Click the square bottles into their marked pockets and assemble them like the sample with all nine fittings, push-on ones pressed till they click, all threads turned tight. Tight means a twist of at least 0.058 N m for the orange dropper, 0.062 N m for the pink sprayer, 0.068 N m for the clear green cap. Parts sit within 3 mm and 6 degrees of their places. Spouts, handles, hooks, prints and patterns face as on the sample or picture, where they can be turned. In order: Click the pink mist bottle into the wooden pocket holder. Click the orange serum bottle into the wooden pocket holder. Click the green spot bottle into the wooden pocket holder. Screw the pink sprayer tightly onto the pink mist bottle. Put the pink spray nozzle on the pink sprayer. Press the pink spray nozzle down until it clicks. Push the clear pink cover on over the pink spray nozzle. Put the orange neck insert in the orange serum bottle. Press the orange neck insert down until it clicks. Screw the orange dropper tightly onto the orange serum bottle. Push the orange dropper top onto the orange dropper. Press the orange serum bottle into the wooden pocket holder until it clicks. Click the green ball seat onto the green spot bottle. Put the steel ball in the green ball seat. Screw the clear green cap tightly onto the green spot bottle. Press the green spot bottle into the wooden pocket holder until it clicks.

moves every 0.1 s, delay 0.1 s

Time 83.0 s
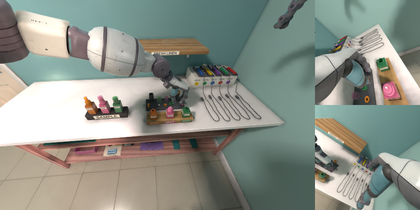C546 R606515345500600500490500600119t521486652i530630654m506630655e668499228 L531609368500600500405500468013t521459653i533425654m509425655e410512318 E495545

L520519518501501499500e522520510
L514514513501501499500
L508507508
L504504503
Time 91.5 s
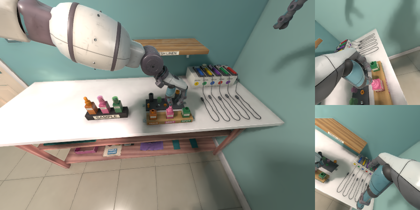C546 R606516345500600500490500600119t521486652i530630654m506630655e667499228 L523595351500600501406500467018t521461654i534423655m509423655e399496308 E495545

L498507500
L499511500
L499514500e503502502
L499517501
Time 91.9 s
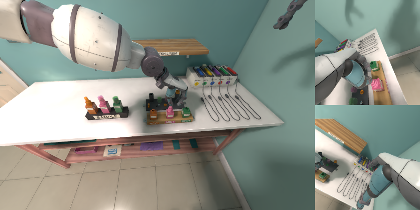C545 R606515345500600500490500600119t521486652i530630654m506630655e668499228 L523596352500600501406500467017t521460653i534423655m509423655e400497309 E495545

L499518501
L499519501
hold
hold
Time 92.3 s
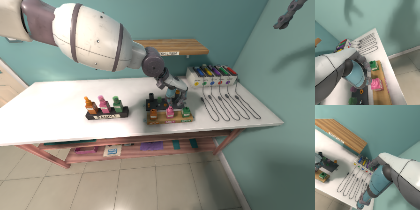C545 R606515345500600500490500600119t521486652i530630654m506630655e668499229 L523596352499600501406499467017t520460653i534423655m509423655e401496310 E495545

L499514503t502503501i500498500m500498500
L499510503t502508501i500495500m500495500
L500505503t502510501i500494500m500494500
L500501502500500498500t502511501
L499498501t501511501
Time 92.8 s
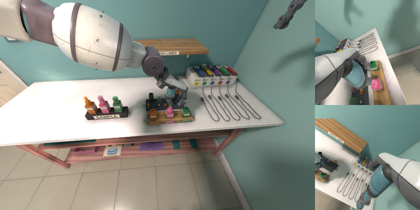C545 R606515345500600500490500600119t521486652i530630654m506630655e668499228 L523596352498600501406499467023t521462653i534419655m509419655e400496309 E495545

L499495501
L499495506t499500500e497500499
L498498513500498499500t499496500e499500500
L496503522500491500500t499495500
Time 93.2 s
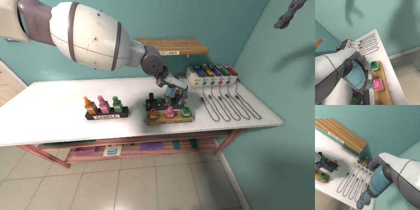C546 R606515344500600500490500600119t521486652i530630654m506630655e668499228 L522595352500600501406500467035t522472654i534417655m509417655e399496308 E495545

L494507530500484500500
L492513540500479500500e512496504
L491519545500476500500e514506509
L491525547501476500500e513518513
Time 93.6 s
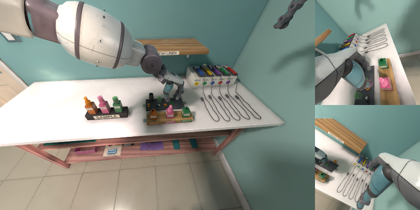C546 R606515345500600500490500600119t521486652i530630654m506630655e667499228 L520597364500600500414500449031t521468654i534417655m509417655e403494309 E495545

L493527546501477500500e510525514
L494528540501478500500e511527514
L495524534501480500500
L497519523502486500500
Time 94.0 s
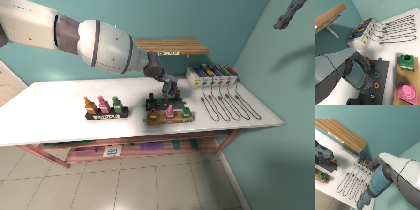C546 R606515345500600500490500600119t521486652i530630654m506630655e668499228 L517608382500600499434500425031t521468654i534417655m509417655e408503314 E495545

L499514515502493501500
L499509508
L499504505501499500500
hold
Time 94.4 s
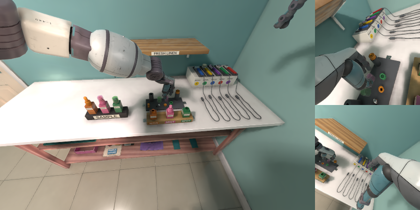C546 R606515344500600500490500600119t521486652i530630654m506630655e668499228 L516614389500600500445500417031t521468654i534417655m509417655e411508317 E495545

hold
hold
L500506499
L499511499
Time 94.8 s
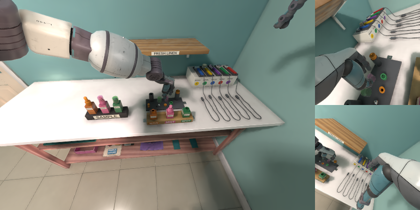C546 R606515344500600500490500600119t521486652i530630654m506630655e668499228 L516614389500600501445501416031t521468654i534417655m509417655e410509317 E495545

L499516500e503507503
L499515501
L500511500
L500507499
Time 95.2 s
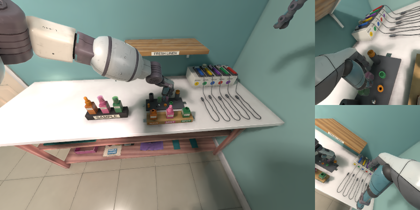C546 R606515345500600500490500600119t521486652i530630654m506630655e668499228 L515619390500600501445501416031t521468654i534417655m509417655e411511318 E495545

hold
hold
hold
Lt500496500i500504500m500504500
Lt500494500i500506500m500506500
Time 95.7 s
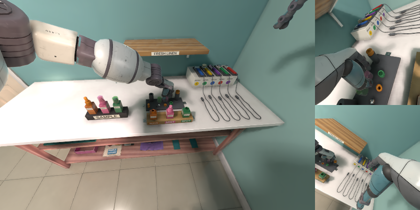C546 R606515345500600500490500600119t521486652i530630654m506630655e668499228 L515621389500600501445501416030t521467654i534417655m509417655e411513319 E495545

Lt500494500i500506500
Lt500494500i500506500m500506500
Lt500499500i500506500m500506500
Lt500494498i499503499m500503499
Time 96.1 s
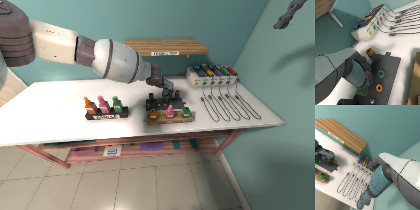C546 R606515345500600500490500600119t521486652i530630654m506630655e668499228 L515621389500600501445501416019t521463654i534423655m509423655e411513319 E495545

Lt501483494i498506497m499506496
Lt503473491i498509496m499509495
L500497500t503473491i498512496m499511495
L500491499t503475492i498513496m500512495
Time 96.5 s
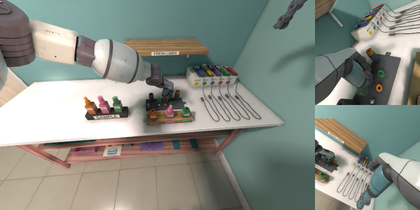C546 R606516345500600500490500600119t521486652i530630654m506630655e668499228 L515621389500600501445501416016t521460653i534423655m509423654e411513319 E495545

L500483494500502500500
L500476487500506500500
L500469478500511500500e490475489
L500465469500517500500
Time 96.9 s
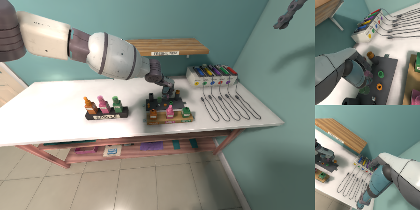C546 R606516345500600500490500600119t521486652i530630654m506630655e668499228 L515614386500600501441501419016t522460653i534423655m509423654e409509317 E495545

L501465463499521500500
L501467460499522500500
L502469458499522500500e477489485
L501472457499523500500e475499487
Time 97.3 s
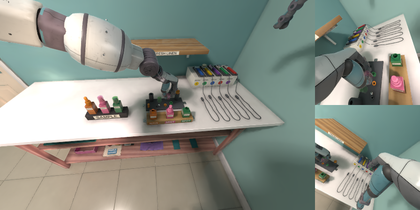C546 R606515345499600500490500600119t521486652i530630654m506630655e668499228 L516600371500600502421501439016t522460653i534423655m509423654e402499311 E495545

L502476458499520500500e477503489
L502483461499514500500e484500491
L503490468499508500500e490496493
L503499477e495496496
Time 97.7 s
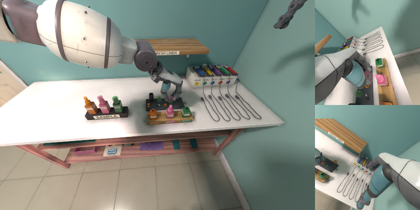C546 R606515344500600500490500600119t521486652i530630654m506630655e668499228 L517591355500600502408501460016t522460653i534423655m509423654e393498306 E495545

L502505486e499498499
L501505494
L500503499
hold
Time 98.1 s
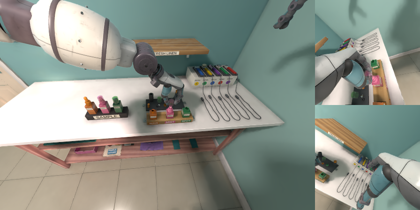C546 R606515345500600500490500600119t521486652i530630654m506630655e668499228 L517592350500600501408501461016t522460653i534423655m509423654e393496305 E495545

hold
hold
L500501500499500499500
L500503500499500498500
L499506500
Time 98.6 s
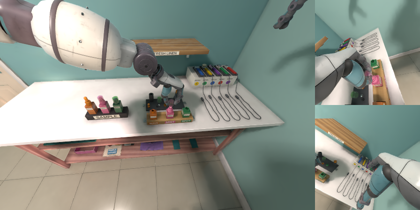C546 R606515345500600500490500600119t521486652i530630654m506630655e668499228 L517592350501600501408501461016t522460653i534423655m509423654e392497305 E495545

L499507500
L500509500
L501510500
L500511500
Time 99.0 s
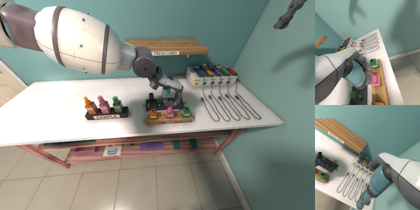C546 R606515345500600500490500600119t521486652i530630654m506630655e668499228 L517595350502600500408502461016t522460653i534423655m509423654e392499305 E495545

L500511500
L500510500e502501502
L500508500
L500509500
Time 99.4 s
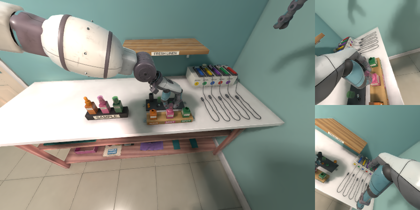C546 R606515345500600500490500600119t521486652i530630654m506630655e668499228 L517600350502600500408502461016t522460653i534423655m509423654e393501307 E495545

L500513500
L499517500
L499520500
L499520500
